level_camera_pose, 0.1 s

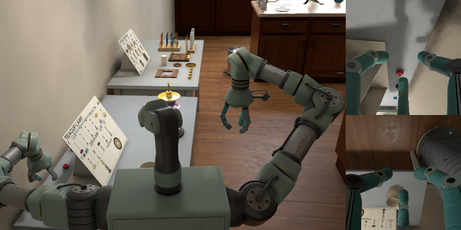R 212 584 1017, 0 100 0, -59 0 -81, 39, tips 0 -28 146, 24 14 146, -23 14 146. L -562 870 1134, 0 93 37, -87 18 -45, 52, tips 0 34 147, 29 -17 147, -29 -17 147. Base. Camera 1704, -1 47 89, 100 3 0
R553646504500600500441500419039t500500500i500500500m500500500 L359717534500593537413518455052t500500500i500500500m500500500 B500500500

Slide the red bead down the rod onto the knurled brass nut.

L359717535500592538413519455052i500499500m500499500
